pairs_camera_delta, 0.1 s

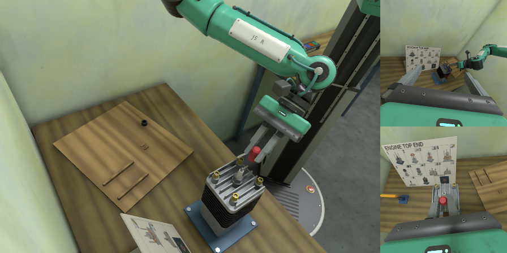R 145 60 593, -55 81 22, -68 -58 44, 18. L 510 64 337, -97 10 24, 2 -89 45, 110. Camera 754, 11 -68 -72

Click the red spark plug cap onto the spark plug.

R: position x=-3 y=+2 z=-2 grip=-9 | L: position x=+0 y=+0 z=+0
